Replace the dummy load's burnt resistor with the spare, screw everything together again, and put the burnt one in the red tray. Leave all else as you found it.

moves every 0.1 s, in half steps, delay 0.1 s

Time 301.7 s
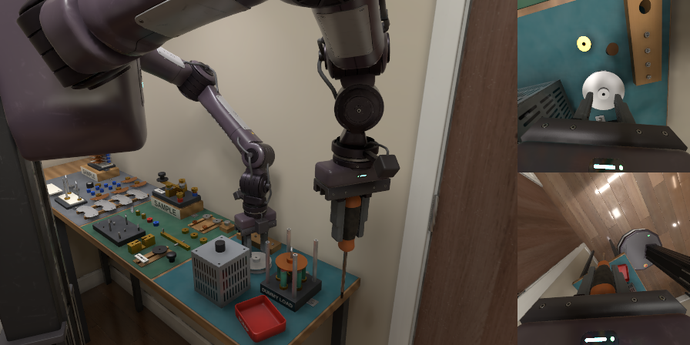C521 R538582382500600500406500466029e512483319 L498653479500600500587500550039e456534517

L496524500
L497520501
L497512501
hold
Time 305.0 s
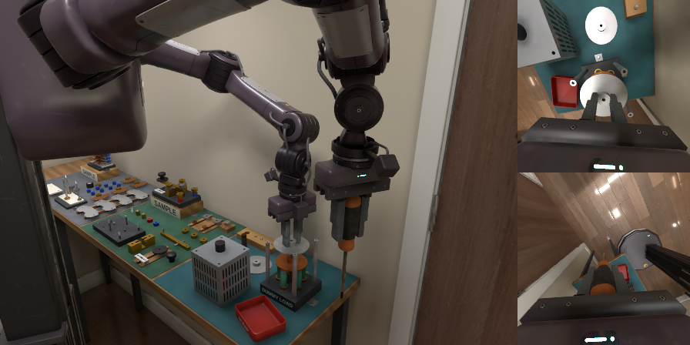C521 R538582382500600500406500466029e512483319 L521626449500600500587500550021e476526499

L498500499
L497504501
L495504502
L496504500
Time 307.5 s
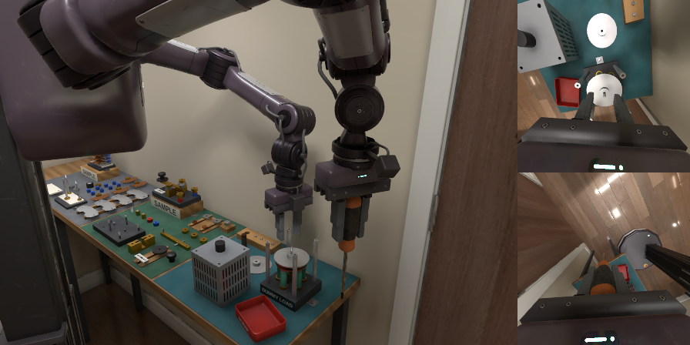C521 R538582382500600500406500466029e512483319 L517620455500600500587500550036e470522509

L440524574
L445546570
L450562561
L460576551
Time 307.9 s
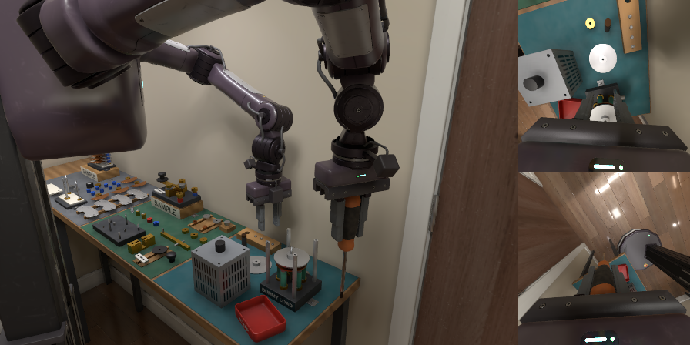C521 R538581382500600500406500466029e512483319 L505628470500600499587500550036e458525520

L470584538
L477588526e496534486
L486586517
L493566508
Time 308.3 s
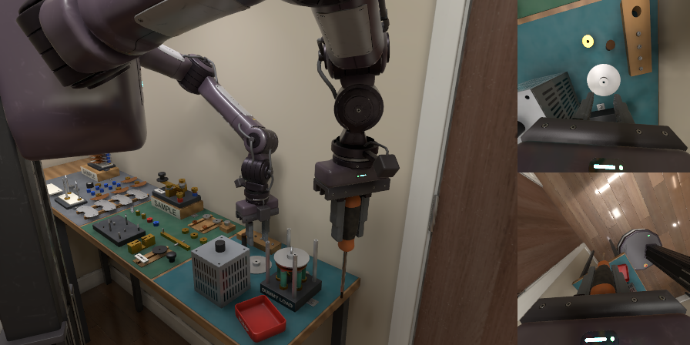C521 R538582382500600500406500466029e512483319 L499647478500600500587500550036e456532518

L494544503
L496520500
L497504501
hold
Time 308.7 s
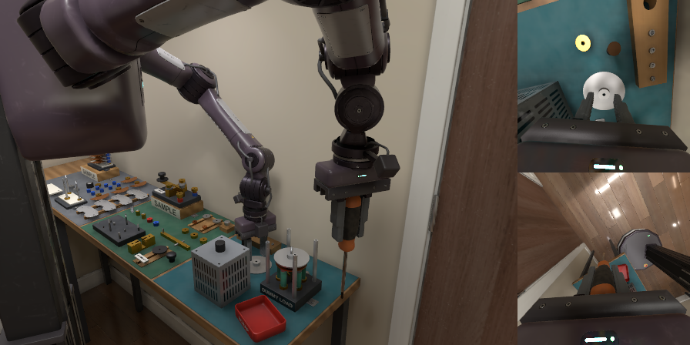C521 R538582382500600500406500466029e512483319 L498655479500600500587500550036e456536516

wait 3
L498498499
hold
hold
L498512499
L498524499
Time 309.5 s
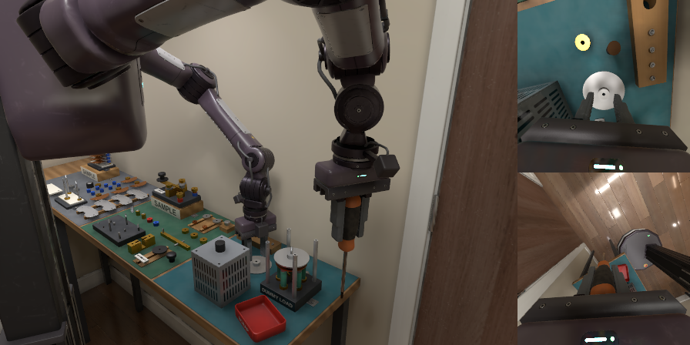C521 R538582382500600500406500466029e512483319 L498656479500600500587500550036e456536516

L497526501
L499518502
L497510501
hold
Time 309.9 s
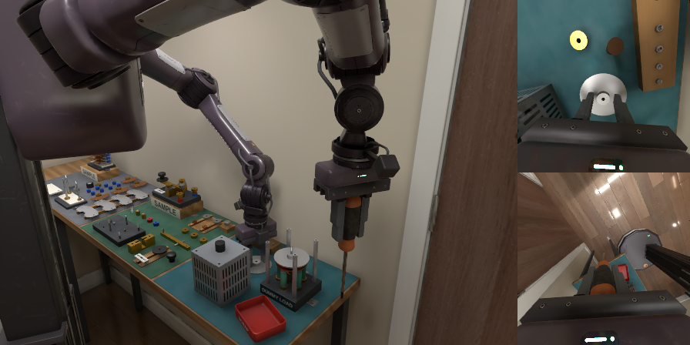C521 R538582382500600500406500466029e512483319 L498661479500600500587500550036e456539514

hold
L498498499500500500464
hold
hold
hold
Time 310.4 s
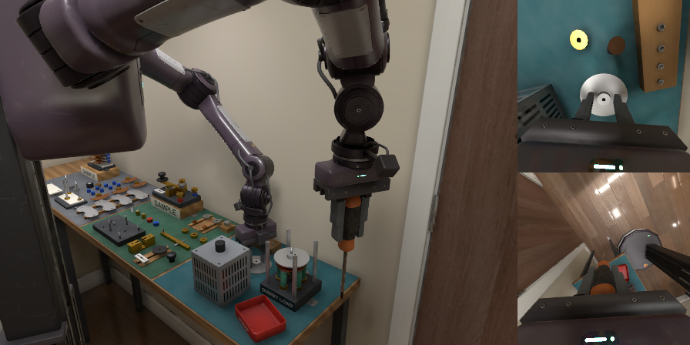C521 R538582382500600500406500466029e512483319 L498661479500600500587500550036e456539513

hold
hold
hold
hold
L497494501
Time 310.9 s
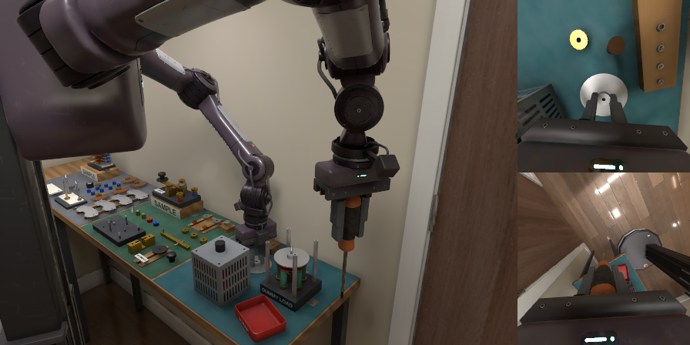C521 R538582382500600500406500466029e512483319 L498661479500600500587500550021e456539513

L497474501
L500450500
L502424497e502460526
L504406493e503452527
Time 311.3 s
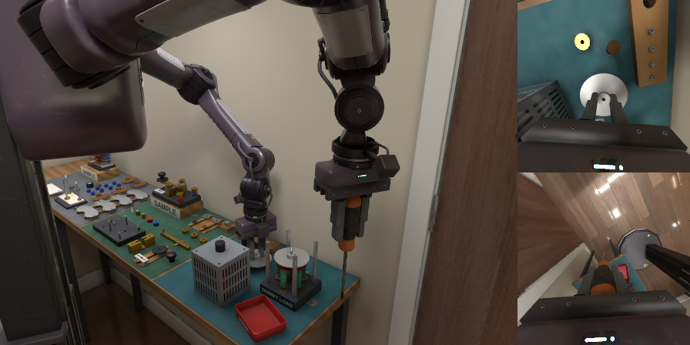C521 R538582382500600500406500466029e512483319 L499651478500600500587500550021e456533518

L508400486e507454520
L515402476
L524406465
L531414456
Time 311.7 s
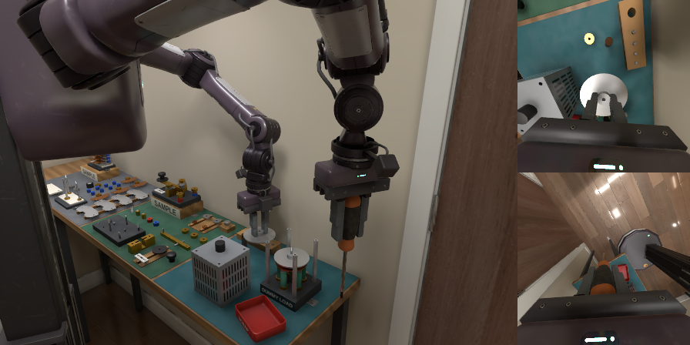C521 R538581382500600500406500466029e512483319 L502629473500600499587500550021e457524521

L541430443
L549446431
L556470424
L556492424e564500421
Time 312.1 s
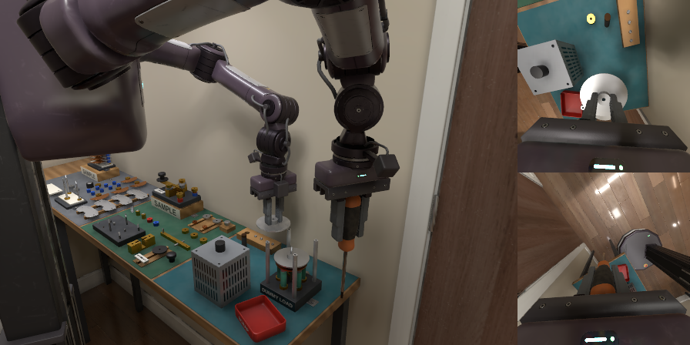C521 R538582382500600500406500466029e512483319 L514617459500600500587500550021e469522511

L543518439
L530534459
L511538481
L501530498
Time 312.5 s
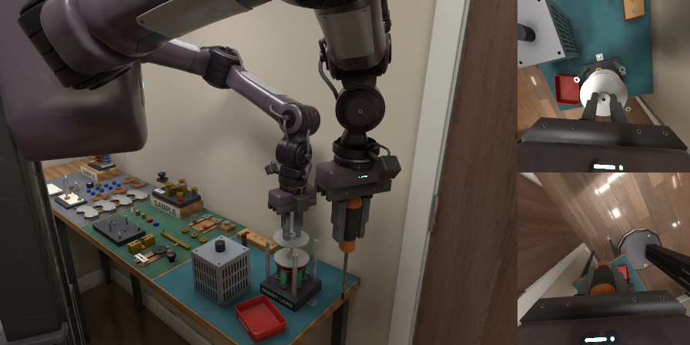C521 R538582382500600500406500466029e512483319 L521623449499600500587501550021e476525500

L495518504
hold
hold
hold
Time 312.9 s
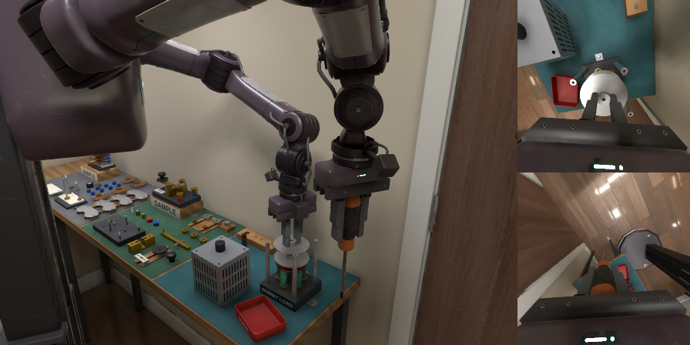C521 R538582382500600500406500466029e512483319 L521626449500600500587500550021e476526499

L498500499
L498502499
L497504501
L497504501
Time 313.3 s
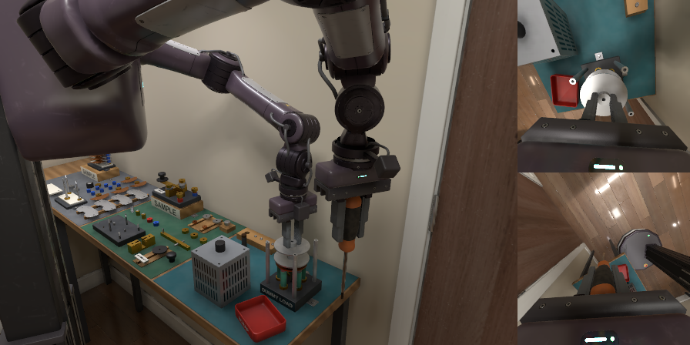C521 R538582382500600500406500466029e512483319 L521627449500600500587500550021e476526499

L497504501
L497504501
hold
hold
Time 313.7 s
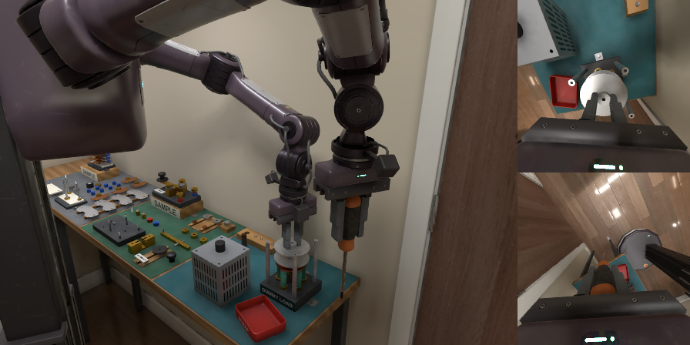C521 R538582382500600500406500466029e512483319 L521628449500600500587500550021e476527498

hold
hold
L497506501
L497514501
L498518499
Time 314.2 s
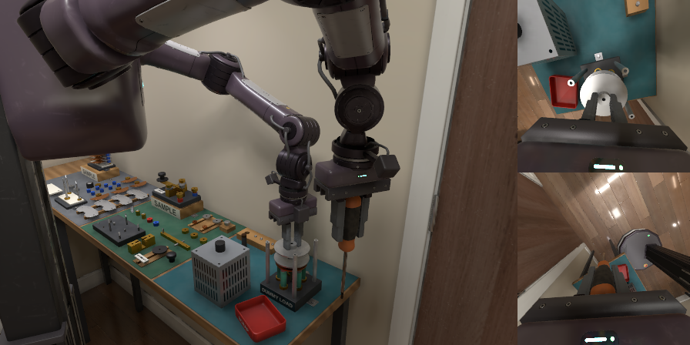C521 R538582382500600500406500466029e512483319 L521629449500600500587500550021e476528498

L498516499
L498508499
L498502499501502498515
hold
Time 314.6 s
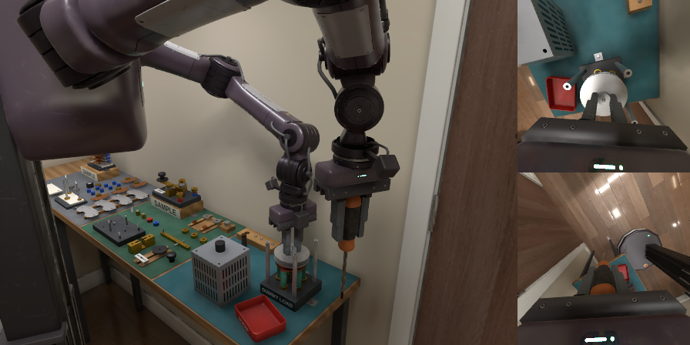C521 R538582382500600500406500466029e512483319 L521632449500600500587500550021e476529497

hold
hold
hold
hold
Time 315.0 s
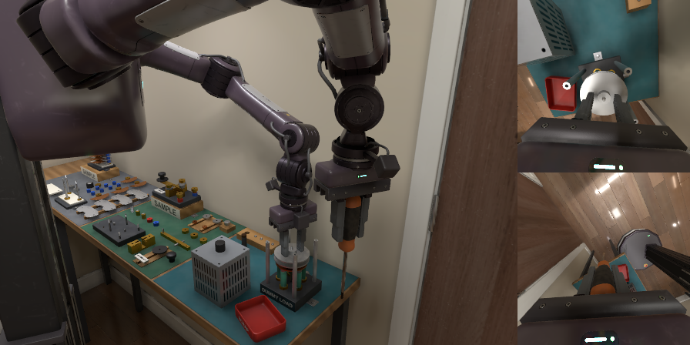C521 R538582382500600500406500466029e512483319 L522632448500600500587500549036e476529496

L494494503
L495472502
L495450504500498500500
L487446516500492500500
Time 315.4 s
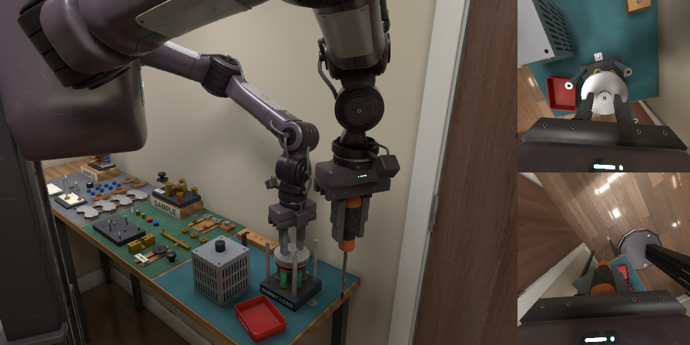C521 R538582382500600500406500466029e512483319 L521628449500600500587499549036e476526499

L471458527500488500500
L450480548500480500500
L435504564500470500500e449500568
L428522572499468502500e441504566
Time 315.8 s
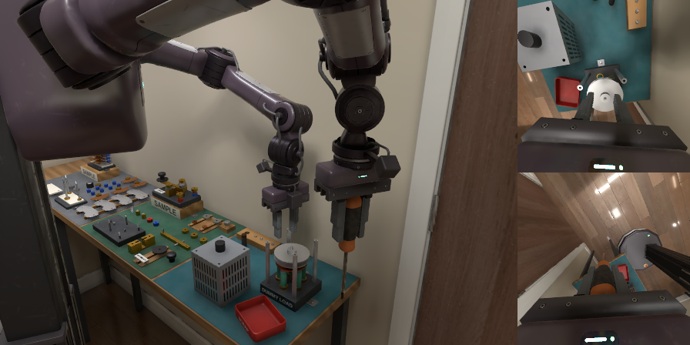C521 R538582382500600501406500466029e512483319 L513621456500600500580499560036e468524511

L427532574499468502500e435510560
L429540570500468500500e431512553
L430544569500468500500e431512546
L431548567500468500500e432508540
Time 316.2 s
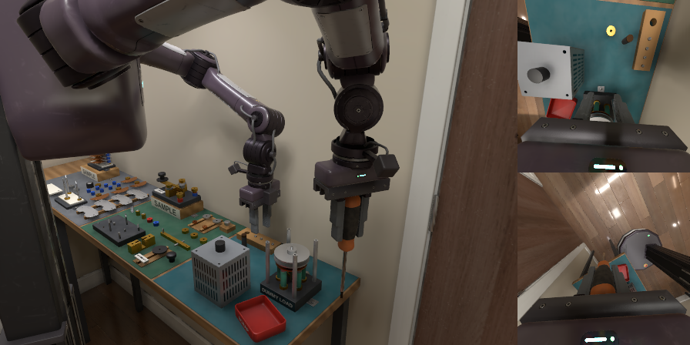C521 R538581382500600500406500466029e512483319 L498629473500600500563500578036e452527524

L434552566500470500500
L436556565500472500500
L438560562500472500500
L450560548501478498500
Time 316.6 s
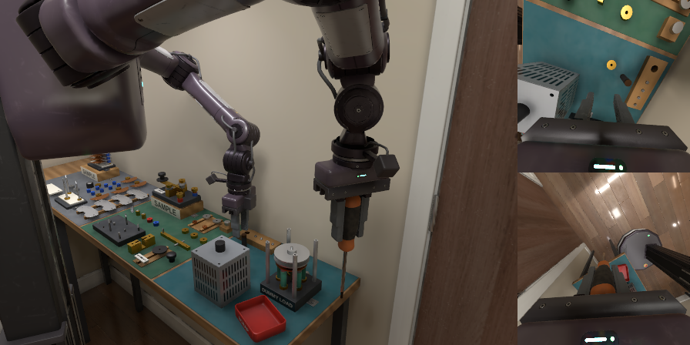C521 R538582382500600500406500466029e512483319 L483641487500600500543500590036e437529530

L467556530501486498500
L485550515500494500500
L496542503
L499524497
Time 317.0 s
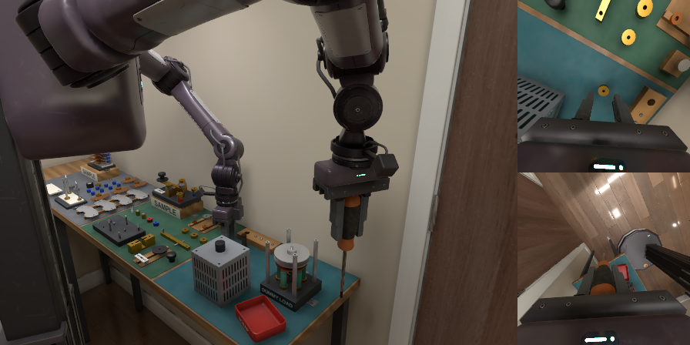C521 R538581382500600500406500466029e512483319 L478654494500600500534500594036e435533529

hold
hold
hold
L496512500e512504495
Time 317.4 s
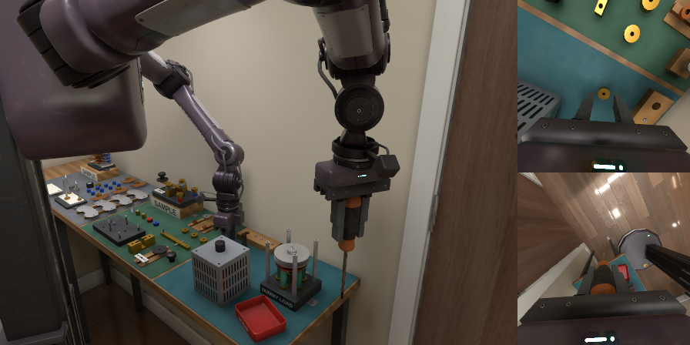C521 R538582382500600500406500466029e512483319 L478656493500600500534500594036e435534528

L497526501
L500526500
L497520501
L497512498
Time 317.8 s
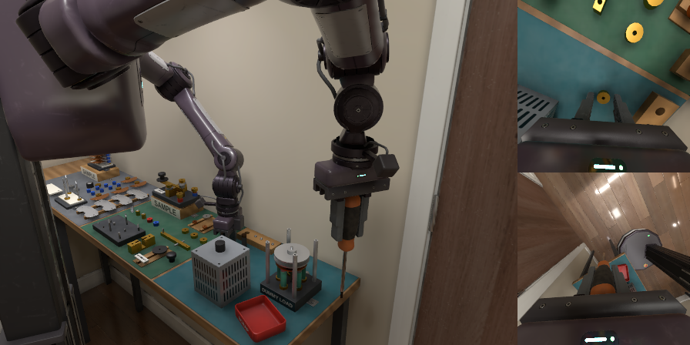C521 R538582382500600500406500466029e512483319 L478661493500600500534500594036e437536527

hold
hold
L500498500500500500464
L500498500
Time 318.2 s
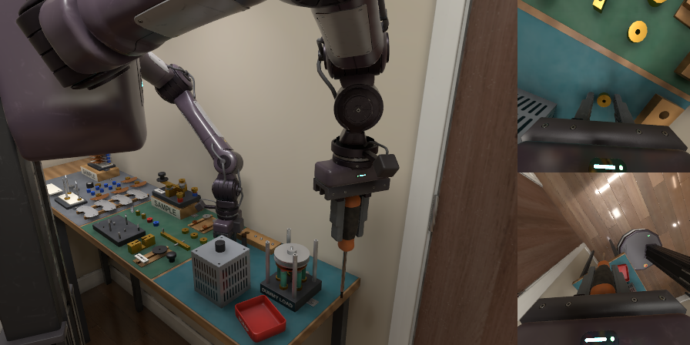C521 R538581382500600500406500466029e512483319 L477662493500600500534500594036e438537526

hold
hold
L497498501
hold
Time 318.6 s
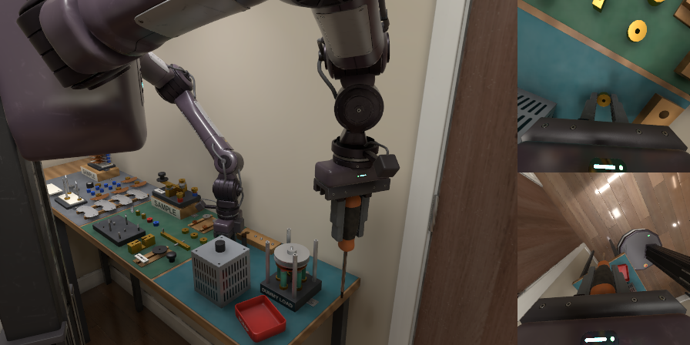C521 R538582382500600500406500466029e512483319 L478662493500600500534500594024e438537526

L498494499
L498474499
L498452499
L501438498500498500500
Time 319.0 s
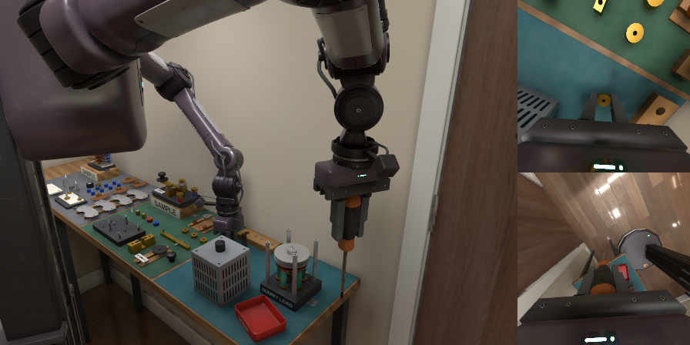C521 R538582382500600500406500466029e512483319 L478656493500600500534500594024e436534528

L507432492500494500500
L524436472500488500500e517480503
L542444453500480500500e539496487
L556450440500474500500e554504477
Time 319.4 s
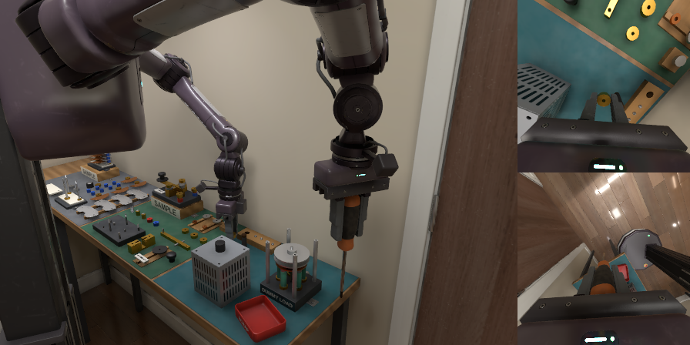C521 R537581382500600500406500466029e512483319 L483642488500600500525500597024e438530530

L563452432500470500500
L567452429500468500500
L564456430500468500500
L564458430500468500500
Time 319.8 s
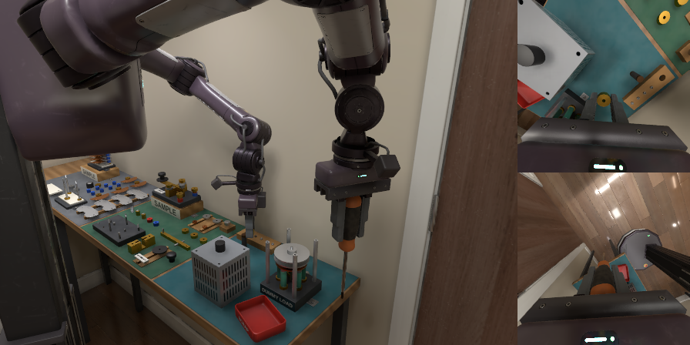C521 R538582382500600500406500466029e512483319 L498632473500600500501500600024e451532522

L566462431500468500500
L568466430500468500500e570502436
L567470429500468500500e568498430
L560478437500470500500
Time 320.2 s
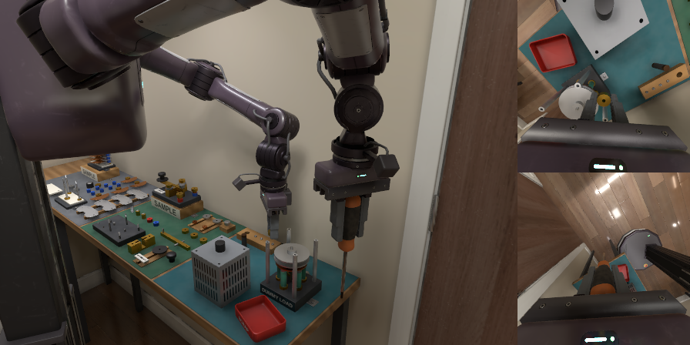C521 R538582382500600500406500466029e512483319 L514625457500600500477500597024e466533508

L547490448500476500500
L525508471499486497500
L508520490499494497500
L499514502
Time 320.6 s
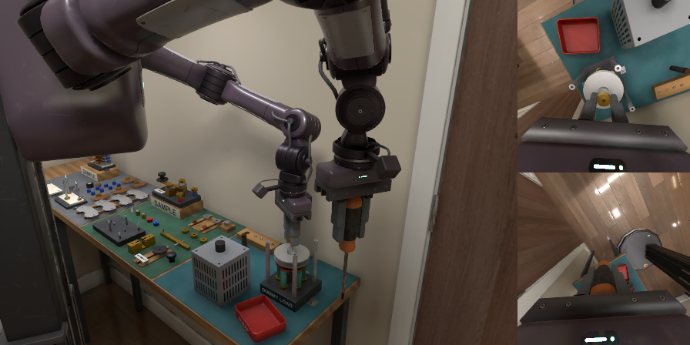C521 R538582382500600500406500466029e512483319 L521626449500600500465500594024e471535499

hold
L497498501
hold
L498500499
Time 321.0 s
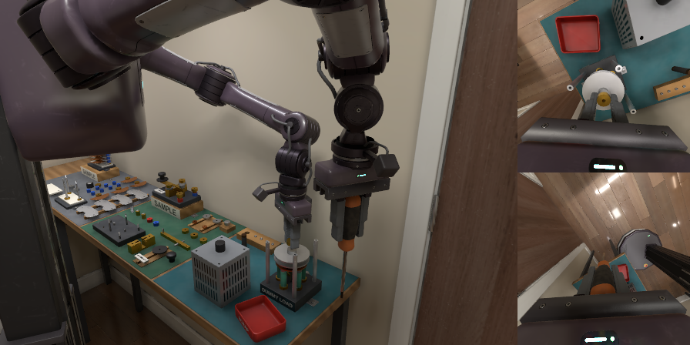C521 R538582382500600500406500466029e512483319 L521627449500600500465500594024e471535499

hold
L497502501
L496504503
L496504503
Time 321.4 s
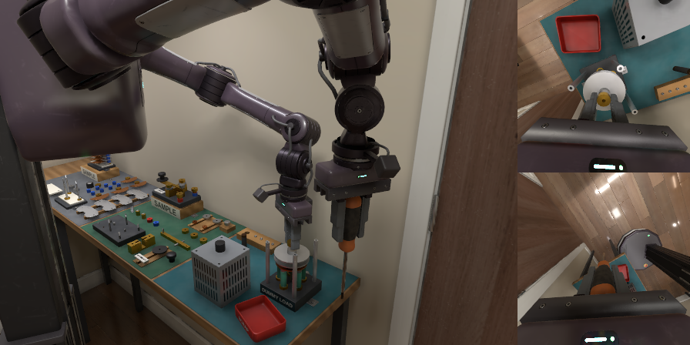C521 R538582382500600500406500466029e512483319 L521627449500600500465500594024e471535499

L497504501
L497504501
hold
hold
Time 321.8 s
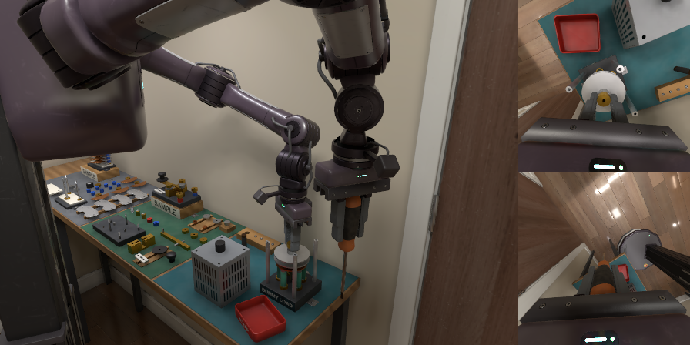C521 R538582382500600500406500466029e512483319 L521629449500600500465500594024e471536499

hold
L498498499
L498500499500508500500
L498500499500546500500
L498500499500586500500
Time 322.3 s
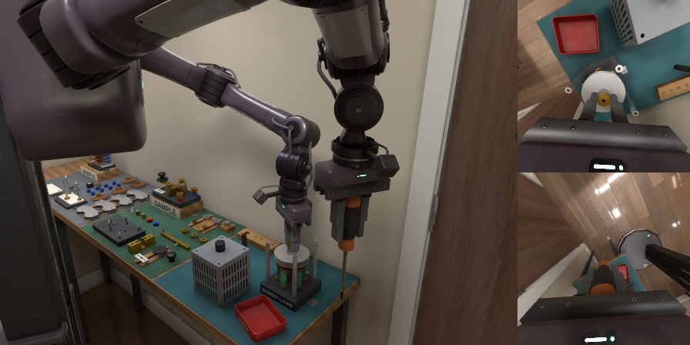C521 R538581382500600500406500466029e512483319 L521629449500600500479500598024e472535498

L498500499500604500500e518470496
L498500499500608500500
L498500499500610500500
L498500499500610500500
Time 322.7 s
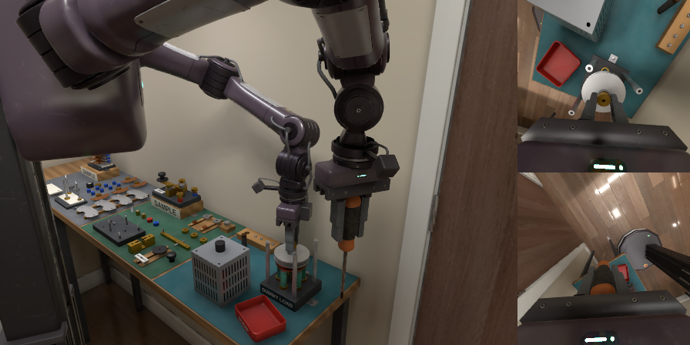C521 R538582382500600500406500466029e512483319 L521629449500600500557500582024e475529498

L498500499500608500500e517468489
L498500499500608500500
L498500499500608500500
L498500499500608500500
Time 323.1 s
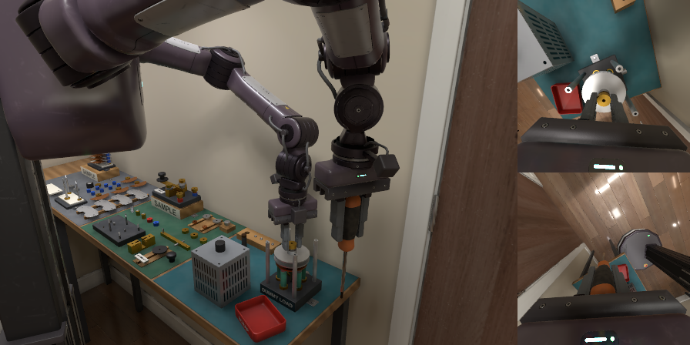C521 R538582382500600500406500466029e512483319 L521629449500600500599500514024e478522497

L498500499500610500500e519466483
L498500499500608500500
L498500499500608500500
L498500499500608500500e515466476
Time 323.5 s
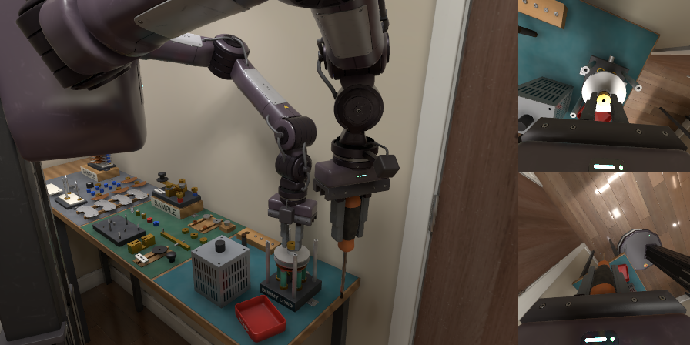C521 R538582382500600500406500466029e512483319 L521629449500600500577500436024e481515494

L498500499500608500500
L498500499500608500500e511482481
L498500499500608500500e500498496
L498500499500608500500e498504499
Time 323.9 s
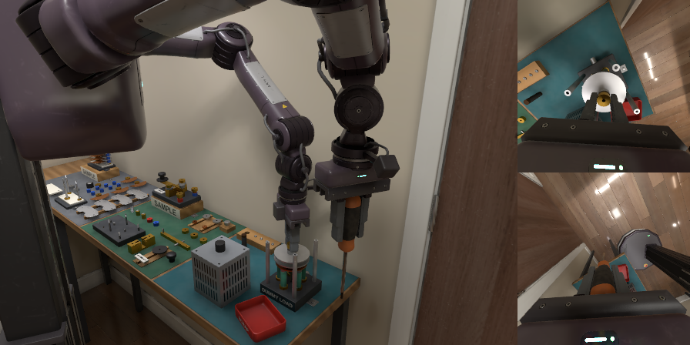C521 R538582382500600500406500466029e512483319 L521629449500600500505500400024e483510491

L498500499500608500500e500500496
L498500499500610500500e504504493
L498500499500608500500e503504495
L498500499500608500500e499502497
